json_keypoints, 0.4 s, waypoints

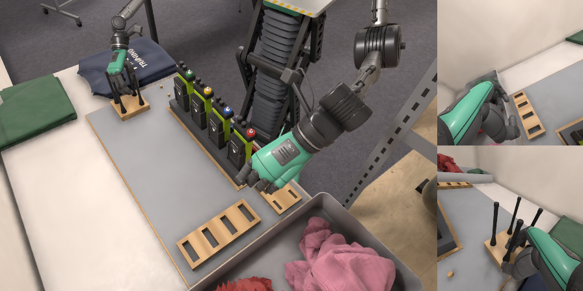R 435 -330 65, -6 42 -91, 97 22 4, 27, tips 15 26 125, 23 68 125, 7 68 125, -10 40 66, -21 39 59. L 584 294 272, -7 -26 -96, -96 27 0, 18, tips 17 -24 107, 17 -70 108, 6 -43 74, -10 -40 66, -22 -39 60. Base. Camera 888 441 786, -48 -39 -79, -63 78 0
{"right": {"points": [442.1, -380.0, 173.5, 412.4, -334.8, 63.8, 458.5, -324.3, 65.9], "thumb": [14.9, 25.8, 124.5], "index": [23.3, 67.9, 125.5], "middle": [6.5, 68.3, 125.5], "ring": [-9.9, 40.4, 66.0], "little": [-20.9, 39.1, 59.3]}, "left": {"points": [592.4, 324.8, 387.2, 565.9, 298.9, 271.5, 602.7, 288.8, 271.6], "thumb": [17.1, -23.7, 106.5], "index": [16.8, -70.2, 107.6], "middle": [6.1, -43.4, 74.3], "ring": [-9.9, -40.3, 65.7], "little": [-21.5, -38.9, 59.7]}, "base": [0.0, 0.0, 0.000]}

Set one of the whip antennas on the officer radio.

{"right": {"points": [445.2, -381.2, 159.5, 422.5, -333.7, 50.6, 452.7, -326.5, 51.9], "thumb": [15.0, 33.0, 124.5], "index": [23.3, 59.2, 125.5], "middle": [6.5, 58.3, 125.5], "ring": [-9.9, 40.6, 66.0], "little": [-21.4, 39.1, 59.0]}, "left": {"points": [592.6, 324.9, 387.0, 566.0, 299.0, 271.3, 603.0, 288.8, 271.5], "thumb": [16.7, -22.9, 106.5], "index": [16.6, -70.3, 107.4], "middle": [6.1, -43.4, 74.4], "ring": [-9.9, -40.3, 65.3], "little": [-21.3, -39.4, 59.2]}, "base": [-0.1, 0.0, 0.000]}
